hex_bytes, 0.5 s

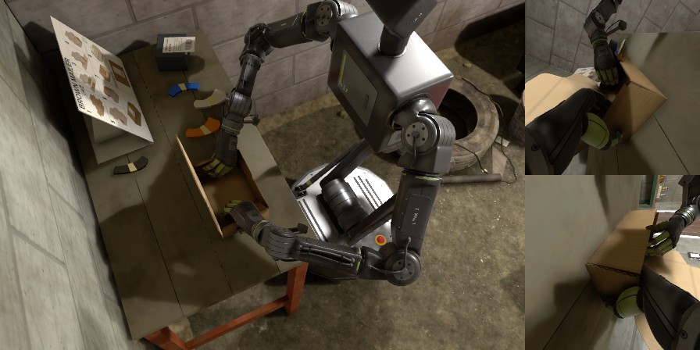R -191 1168 681, -73 65 -21, 36 10 -93, 5, tips 17 37 124, 20 58 124, 4 57 125, -12 57 121, -27 56 109. L -102 1144 488, -51 85 9, 32 29 -90, 33, tips 15 -24 123, 21 -72 125, 4 -73 124, -12 -69 122, -27 -71 109. Base. Camera 1995, -2 87 49, 100 2 0

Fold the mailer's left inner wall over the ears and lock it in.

800800800800800800FFF8008008008008008008008008008008008008008008008688358A868159489EE008057A77F37FE83B7F68018347FE800812800803823800800800800
